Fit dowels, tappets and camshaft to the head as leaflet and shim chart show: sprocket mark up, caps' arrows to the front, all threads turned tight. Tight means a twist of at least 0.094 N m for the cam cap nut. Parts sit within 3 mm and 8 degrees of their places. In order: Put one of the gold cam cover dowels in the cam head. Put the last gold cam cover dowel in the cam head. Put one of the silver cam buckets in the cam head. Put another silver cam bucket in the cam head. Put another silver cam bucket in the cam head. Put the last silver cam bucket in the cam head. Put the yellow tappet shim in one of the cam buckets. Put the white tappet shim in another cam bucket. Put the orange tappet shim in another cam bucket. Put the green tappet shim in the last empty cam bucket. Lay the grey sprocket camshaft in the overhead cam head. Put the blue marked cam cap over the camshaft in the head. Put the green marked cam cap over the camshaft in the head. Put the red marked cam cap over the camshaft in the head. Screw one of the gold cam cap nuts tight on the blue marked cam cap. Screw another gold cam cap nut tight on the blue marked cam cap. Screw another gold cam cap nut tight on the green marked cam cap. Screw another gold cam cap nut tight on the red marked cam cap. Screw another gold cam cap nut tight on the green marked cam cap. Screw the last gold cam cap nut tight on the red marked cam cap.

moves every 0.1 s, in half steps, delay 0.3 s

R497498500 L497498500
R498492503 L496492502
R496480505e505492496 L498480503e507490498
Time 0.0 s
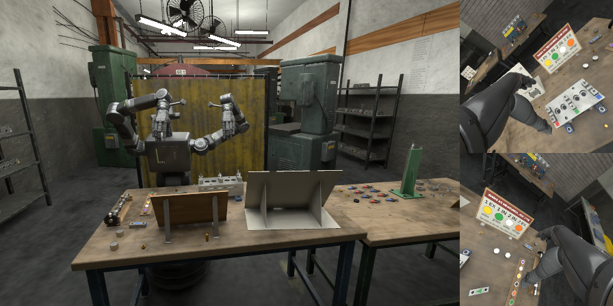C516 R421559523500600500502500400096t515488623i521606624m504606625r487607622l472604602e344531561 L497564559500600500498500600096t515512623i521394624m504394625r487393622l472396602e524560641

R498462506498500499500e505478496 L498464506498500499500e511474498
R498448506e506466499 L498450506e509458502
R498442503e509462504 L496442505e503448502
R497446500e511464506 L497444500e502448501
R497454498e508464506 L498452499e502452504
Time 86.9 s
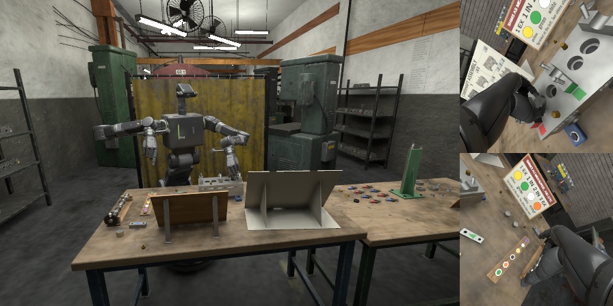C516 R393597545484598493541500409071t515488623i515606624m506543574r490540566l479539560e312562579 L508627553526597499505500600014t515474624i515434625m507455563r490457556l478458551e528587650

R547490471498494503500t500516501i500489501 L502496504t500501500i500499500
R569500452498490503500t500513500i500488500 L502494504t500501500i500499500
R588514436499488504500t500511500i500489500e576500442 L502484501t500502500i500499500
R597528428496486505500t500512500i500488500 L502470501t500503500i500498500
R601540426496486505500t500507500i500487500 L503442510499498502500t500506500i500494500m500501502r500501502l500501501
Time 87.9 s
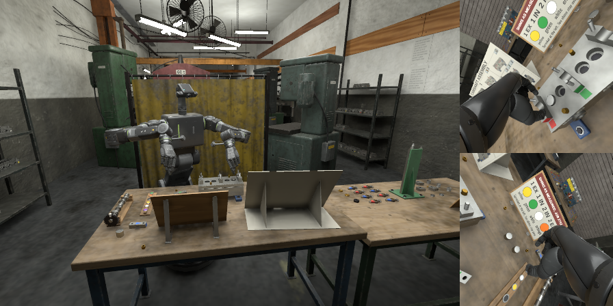C516 R426607519480597488555501416030t515516625i515579625m506543574r490540566l479539560e344566559 L509612558525597499501501600024t515481625i515426626m507457568r490459559l478460554e532581652

R540608470494494501500t499500500i500499500 L532454614500470503500m500499502r500500502e539476575
R523598482t500501500i500501500 L530464616499470504500r500500502
R509574494498498499500i500501500 L529474617501470506500r500500502l501500501
R503546500 L530480620501470506500
R499520502 L531488621501468506500
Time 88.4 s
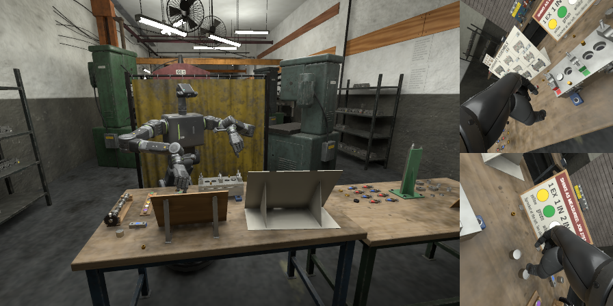C516 R439631509478596485559501420027t515517625i515575625m506543574r490540566l479539560e357573556 L515599581523597503481501598025t515481625i515426626m507456574r490459564l478460558e540575665

L531498621501470506500l500501501
L528504609500472503500
L523510592500476503500
L516514562500484503500
L508516536502492501500
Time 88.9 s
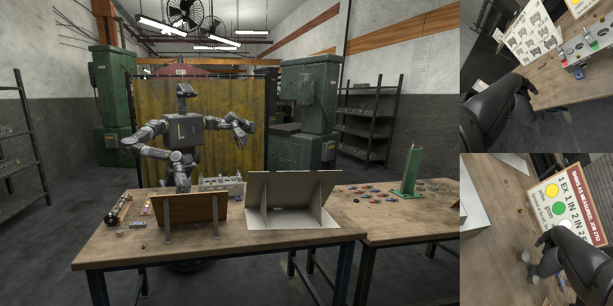C516 R440639509479597485560500420027t515518625i515576625m506543574r490540566l479539560e359579557 L524595614517598507454501589025t515481625i515426626m507456574r490460566l479461559e546573695

L502508517502496501500
hold
L499498502
hold
hold
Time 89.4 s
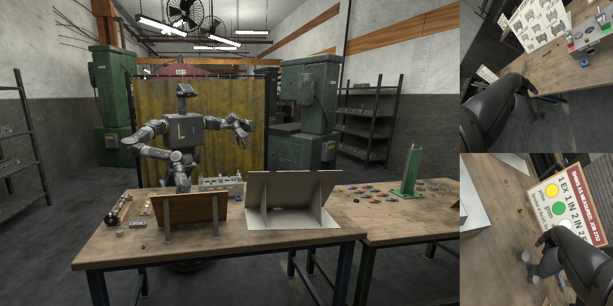C516 R440639509479597485560500420027t515518625i515576625m506543574r490540566l479539560e359579557 L526598623514599509447500585025t515481625i515426626m507456574r490460566l478461560e546572705

hold
R497498500
R496498499 L497498500
hold
L497498500
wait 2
R499508502
R498520503
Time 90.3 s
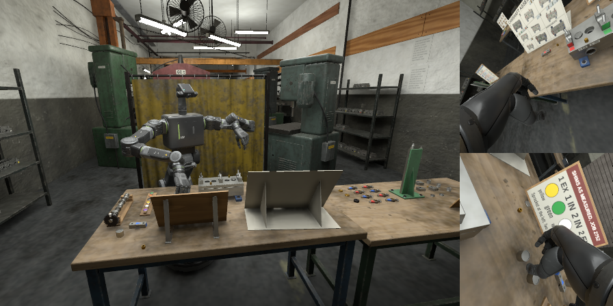C516 R439639509479597485560500420027t515518625i515576625m506543574r490540566l479539560e359579557 L526598623514599509447500585025t515481625i515426626m507456574r490460566l478461560e546572704

R498532503
R497534500
R497528500
R499518502
R499508502
hold
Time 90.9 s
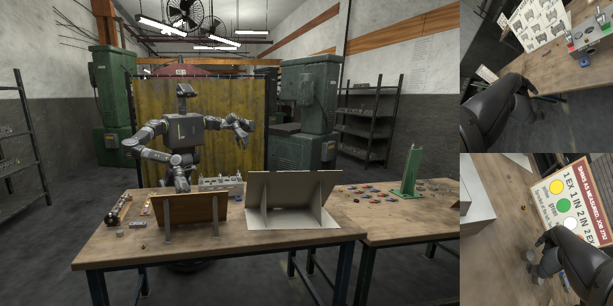C516 R439646509479597485560500420027t515518625i515576625m506543574r490540566l479539560e360582558 L526598623514599509447500585025t515481625i515426626m507456574r490460566l478461560e546572704

hold
Rt500503500i500497500
Rt500505500i500495500
Rt500505500i500495500
Rt500505500i500495500
Rt500505500i500495500
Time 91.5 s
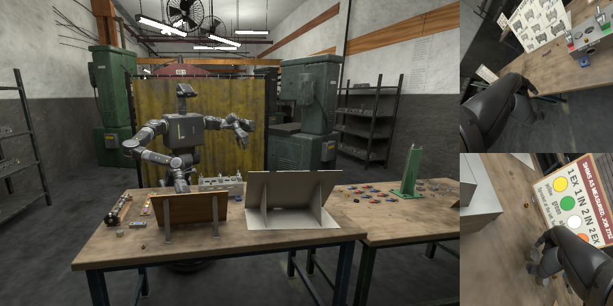C516 R439648509479597485560500420025t515519625i515575625m506543574r490540566l479539560e360583558 L526598623514599509447500585025t515481625i515426626m507456574r490460566l478461560e546572704

Rt500505500i500495500
Rt500505500i500495500
Rt500501500i500498500
Rt500505498i501494498m500500499r500500499l500500499
Rt500509497i501490497m500500497r500500497l500500498
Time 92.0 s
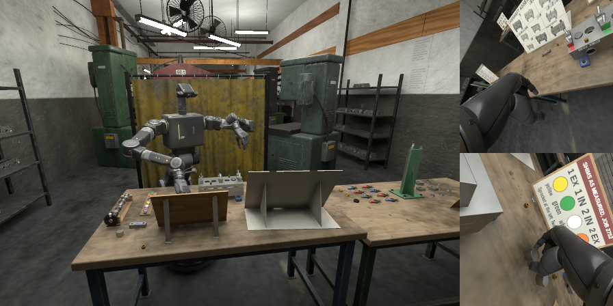C516 R439648509479597485560500420014t515526625i515568626m506543574r490540566l479539560e360583558 L526598623514599509447500585025t515481625i515426626m507456574r490460566l478461560e546572704

Rt501512497i502489497l500500497
Rm500500497r500500497
R499496502m500500497r500500497l501500497
Rm500500497r500500497
Rm500500497r500500497l501501498
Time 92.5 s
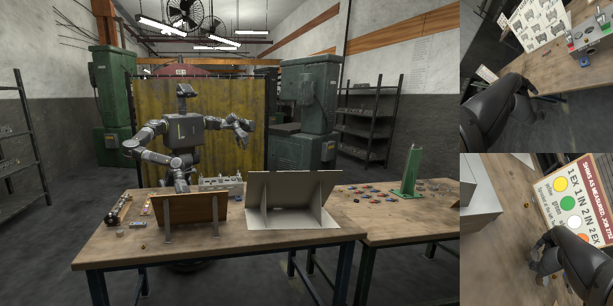C516 R439648509479597485560500420013t515527624i516566625m507543571r490540563l479539557e360583558 L526598623514599509447500585025t515481625i515426626m507456574r490460566l478461560e546572704

Rm500500497r500500497l500500498
R499492502
R499480502i500490497m500500497r500501498l500501498
R500462503
R502442504
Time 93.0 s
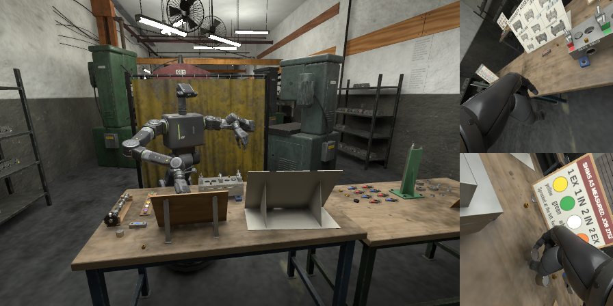C516 R439648509479597485560500420013t515527624i516566625m507543566r491540559l479539553e360583558 L526598623514599509447500585025t515481625i515426626m507456574r490460566l478461560e546572704

R508414509m500501499r499501499l500501499e496460492
R520390517e504450491
R535376527e520448490
R554374541m500501499r500501499l500501499e540450490
R572386554500500500500e562454491 L499500502
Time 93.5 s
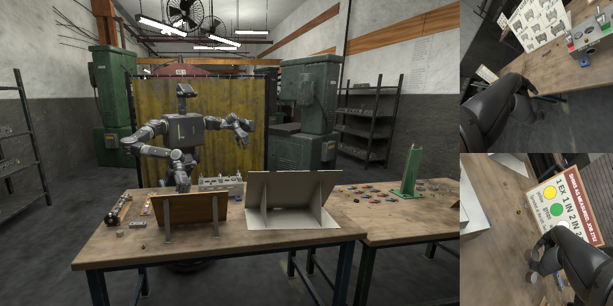C516 R441631510479597484560500420013t515527624i515566625m507544563r490541557l479541551e359575556 L526598623514599509447500585025t515481625i515426626m507456574r490460566l478461560e546572704

R588400566e581456496
R599424575e599464502
R607444581e608470509
R609468585e610480518
R614488588e617490528
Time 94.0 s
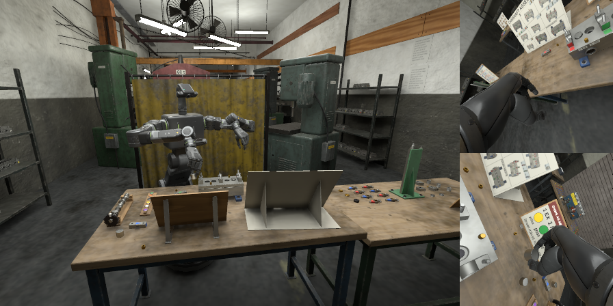C516 R460604524480597484560500420014t515527624i515566625m507545563r490542556l478542551e376564555 L526598623515599509447500585025t515481625i515426626m507456574r490460566l478461560e546572704

R612514584e615504537
R609540582498498499500e612518544
R588564569e590532543
R561582549e563542535
R534582528
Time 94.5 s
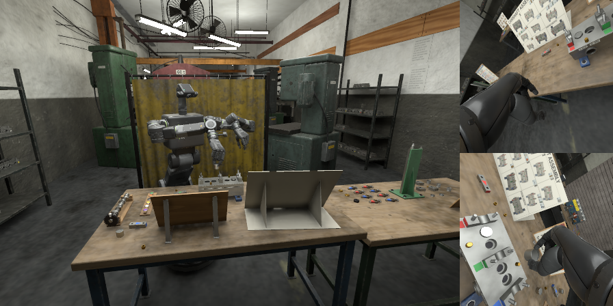C516 R490604546479597484560500420014t515527624i515566625m507545563r490542556l478542551e406562562 L526599623514599509447500585025t515481625i515426626m507456574r490460566l478461560e546572704

R512560511
R500534503
hold
R497502500
hold
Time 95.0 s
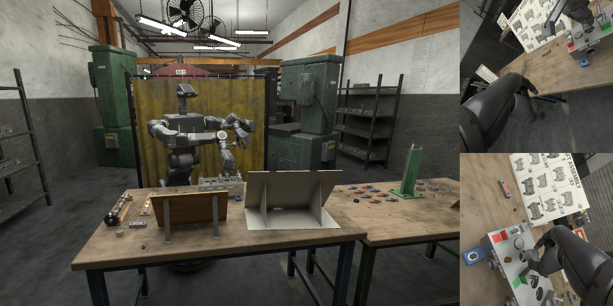C516 R499621552480597484561499420014t515527624i515566625m507545563r490542556l478542551e415571568 L526599623514599509447500585025t515481625i515426626m507456574r490460566l478461560e546572704

hold
hold
R496500502
R495504504
R495506504
R497504500
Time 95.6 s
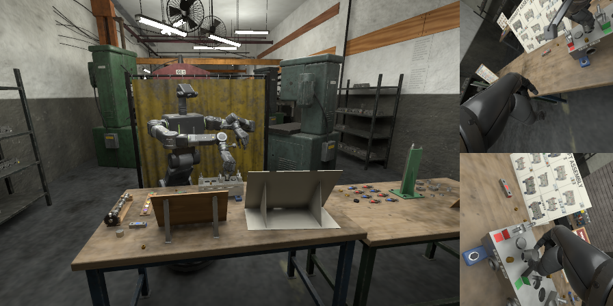C516 R499622553480597484561499420014t515527624i515566625m507545563r490542556l478542551e415572568 L526599623514599509447500585025t515481625i515426626m507456574r490460566l478461560e546572704

R497504500
hold
R497502500
R497502500
R497506500
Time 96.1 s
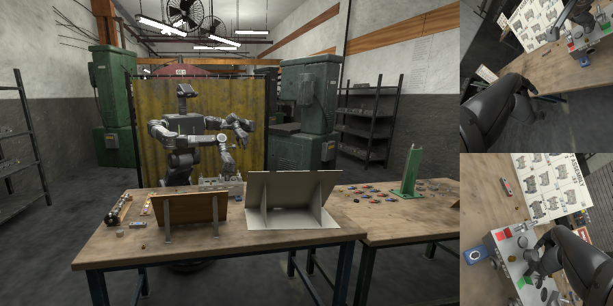C516 R499624553480597484561499420014t515527624i515566625m507545563r490542556l478542551e415573568 L526599623514599509447500585025t515481625i515426626m507456574r490460566l478461560e546572704

R499508502
R499510502
R496508502
R496506502
hold
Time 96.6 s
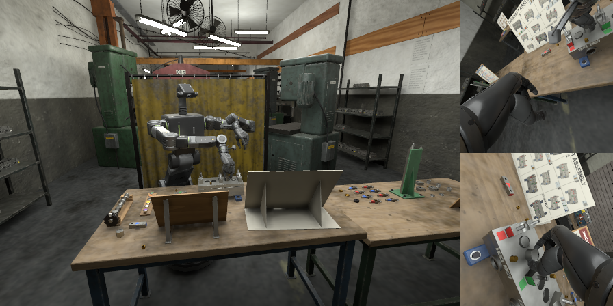C516 R499626553480597484561499420014t515527624i515566625m507545563r490542556l478542551e415574568 L526599623514599509447500585025t515481625i515426626m507456574r490460566l478461560e546572704

R497500500
hold
hold
Rr500501500
Rt500505499i501495499
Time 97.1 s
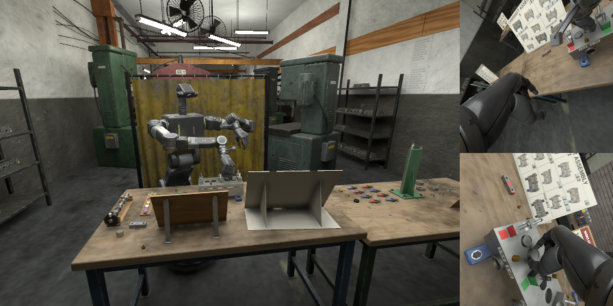C516 R499627553480597484561499420013t515528624i515567625m507545563r490542556l478542551e415575568 L526599623514599509447500585025t515481625i515426626m507456574r490460566l478461560e546572704

R499496502t500499500i500501500r500499500
Rr500499500
R499494502t500498500i500501500
R497482500t500498500i500502500
R497466500t500499500i500501500
R496442499t500493500i500506500m500499505r500499504l500500503e502466497
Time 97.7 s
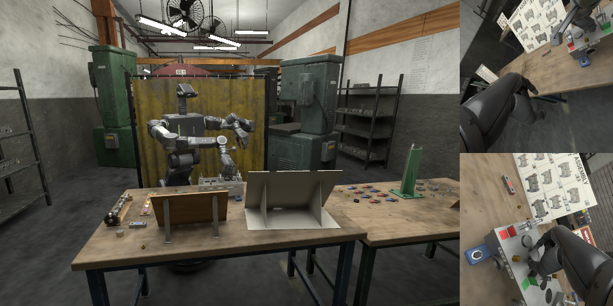C516 R499627553480597484561499420016t515526624i515569625m507545563r490542556l478542551e415575568 L526599623514599509447500585025t515481625i515426626m507456574r490460566l478461560e546572704

R493424500t500492500i500506500m500499506l500499503e499456494
R474424485500504500500m500500506r500499507l501498506
R447440470500506500500m500500506l500499503
R416458449502508501500m500499505r500500504
R395474436503510500500l500500502e407488457
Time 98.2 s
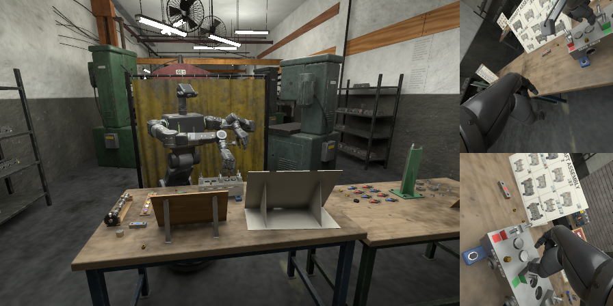C516 R498615553480597484561499420026t515519624i515575625m507544568r490541560l478541553e413567566 L526599623514599509447500585025t515481625i515426626m507456574r490460566l478461560e546572704

R381486428501512498500m500500502r500500502e393492459
R380494427500512500500e394498468
R383502429502512501500l500500501e397504477
R383510429502512501500e396506485
R383518429502512501500l500499501e396510492
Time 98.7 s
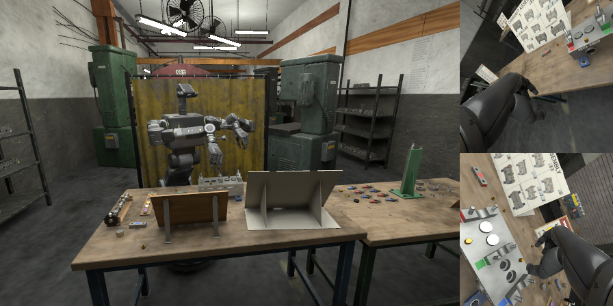C516 R475607538479597486553499415028t515517624i515576625m507543574r490540565l478540558e389564557 L526598623514599509447500585025t515481625i515426626m507456574r490460566l478461560e546572704

R382528431500510503500l501499501e401516498
R386536432500510500500e406518505
R389546434500510500500e413518509
R397564437500510500500e422524514
R410578447500510500500e439526514
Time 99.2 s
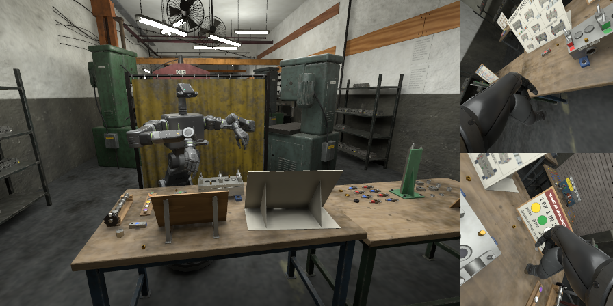C516 R445612520477597489545500411028t515517624i515576625m507544574r490540566l479539559e363567555 L526599623514599509447500585025t515481625i515426626m507456574r490460566l478461560e546572704

R432588461500508500500
R455590473
R480570490
R492544497
R499520502
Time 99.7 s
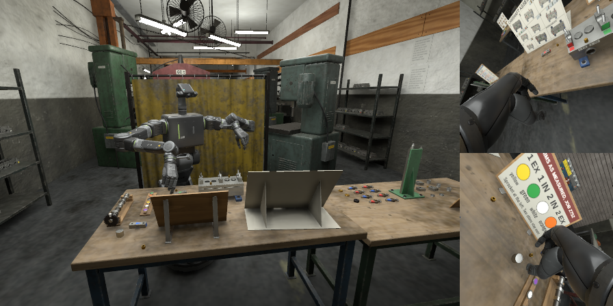C516 R422631507476597491538501407028t515517624i515576625m507544574r490540566l479539559e349575558 L526598623514599509447500585025t515481625i515426626m507456574r490460566l478461560e546572704

hold
hold
hold
R500506500499502502500
R500518500
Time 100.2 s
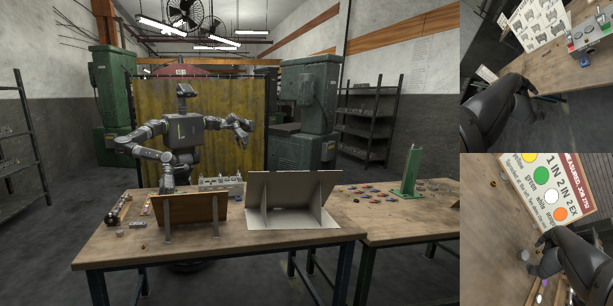C516 R421640506476597491538501407028t515517624i515576625m507544574r490540566l479539559e349577559 L526598623514599509447500585025t515481625i515426626m507456574r490460566l478461560e546572704

R500530503
R499532502498500499500
R499528502
R499518502
R499508502
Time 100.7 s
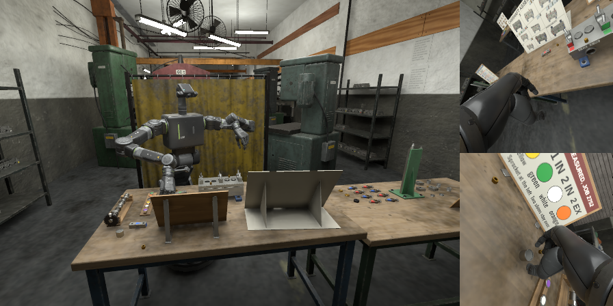C516 R421645506476597491537500407028t515517624i515576625m507544574r490540566l479539559e351580559 L526599623514599509447500585025t515481625i515426626m507456574r490460566l478461560e546572704

hold
hold
Rt500503500i500498500
Rt500505500i500495500
hold
Rt500504500i500495500
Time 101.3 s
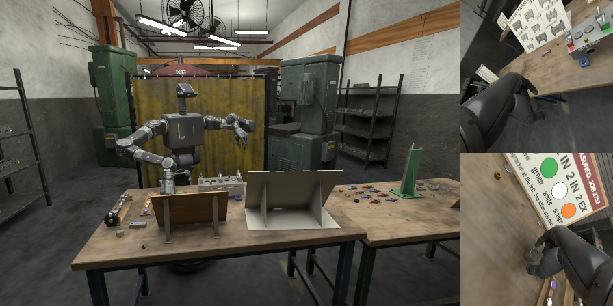C516 R421648505476597490537500407027t515518624i515576625m507544574r490540566l479539559e351581559 L526599623514599509447500585025t515481625i515426626m507456574r490460566l478461560e546572704

Rt500504500i500495500
Rt500504500
Rt500504500i500495500
Rt500504500i500495500
Rt500501500i500499500
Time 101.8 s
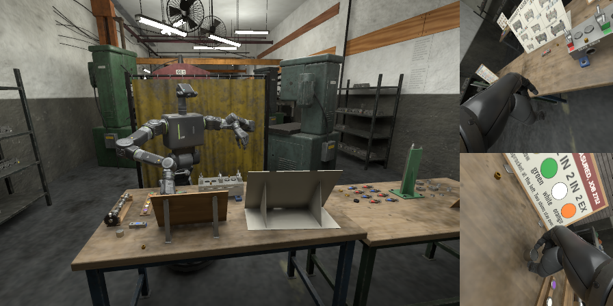C516 R421648505476597490537500407017t515524624i515568625m507544574r490540566l479539559e351581559 L526599623514599509447500585025t515481625i515426626m507456574r490460566l478461560e546572704

Rt500505499i501496499m499500499r500500499
Rt501509498i502491498m500500497r500500497l500500498
Rt501511497i502489497
Rm500500497r500500497l501500497
Rt501512497i501488497m500500497r500500497
Rm500500497l501500498
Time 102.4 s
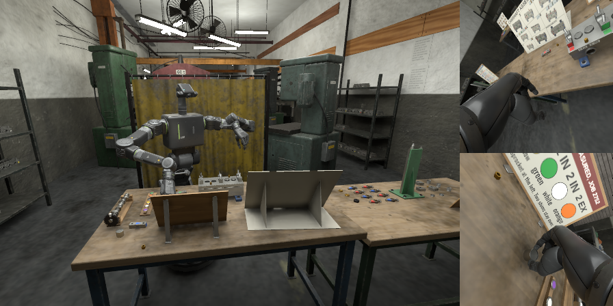C516 R421648505476597490537500407013t515527624i516566625m507544572r490540564l479539558e351581559 L526599623514599509447500585025t515481625i515426626m507456574r490460566l478461560e546572704

Rm500500497r500500497l500500498
hold
Rm500500497r500500497l500500498
R499492502
R499480502m500500497r499501498l500501498
R502460501e498478496
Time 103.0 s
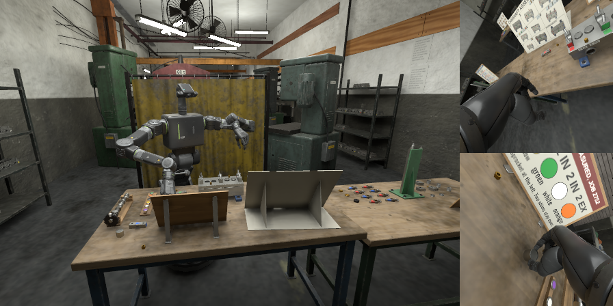C516 R421648505476597490537500407013t515527624i515566625m507544567r491540559l479539554e351581559 L526599623514599509447500585025t515481625i515426626m507456574r490460566l478461560e546572704

R506440502e499470494
R520418503500502500500m500501499r500501499l500501499e513464490
R545396507500506500500
R575392514500508500500
R600404520500510500500r500502499l500501499
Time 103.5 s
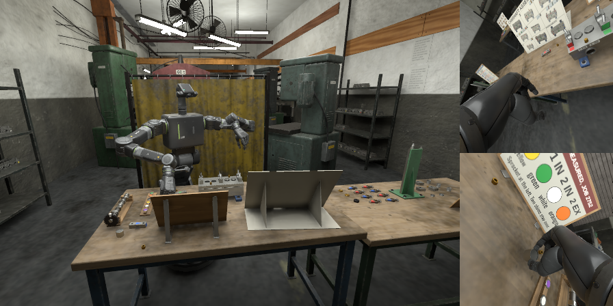C516 R422641505476597490537500407013t515527624i515566625m507544564r490541557l479540552e350578559 L526598623515599509447500585025t515481625i515426626m507456574r490460566l478461560e546572704

R615424537502514501500
R622442554502516501500e627476498
R616460575499514502500e620480508
R605476594499514502500e614488516
R595490609500514500500e606498522
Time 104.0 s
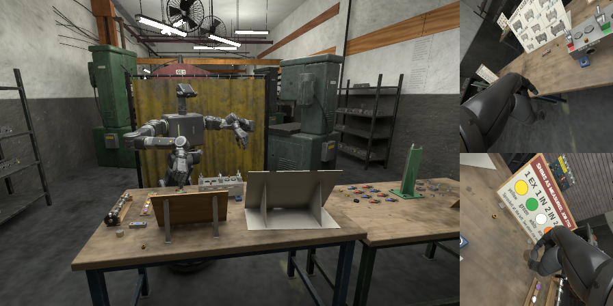C516 R442618510476597493529500404014t515527624i515566625m507545563r490543556l478542551e369570555 L526598623515599509447500585025t515481625i515426626m507456574r490460566l478461560e546572704

R588502616500512500500e603506530
R576514612500510500500e590514533
R563528603500510500500e581520536
R541536576
R520536540500504500500
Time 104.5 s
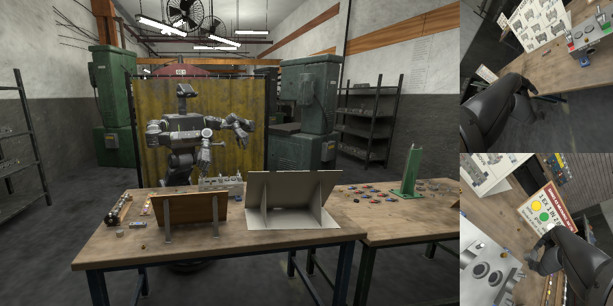C516 R471613536474596496517500401014t515527624i515566625m507545563r490543556l478542550e402568561 L526598623514599509447500585025t515481625i515426626m507456574r490460566l478461560e546572704

R503530512
R499514502501500498500
hold
hold
hold
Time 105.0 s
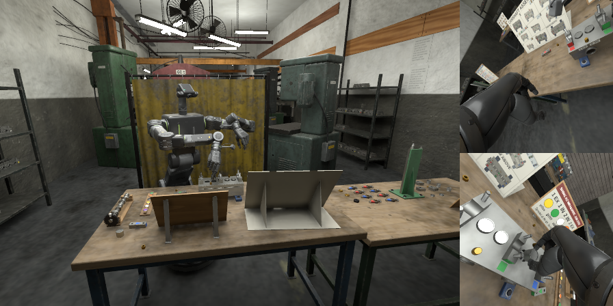C516 R479622549474596497512500401014t515527624i515566625m507545563r490543556l478542550e409573565 L526599623514599509447500585025t515481625i515426626m507456574r490460566l478461560e546572704

R497500500
R496504499
R496506499
R497506500
R497504500
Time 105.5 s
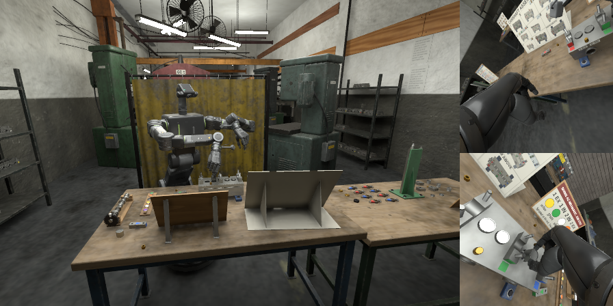C516 R479622550474597497513500401014t515527624i515566625m507545563r490543556l478542550e409574565 L526599623514599509447500585025t515481625i515426626m507456574r490460566l478461560e546572704

R497504500
R497502500
R497502500
R497502500
R497506500
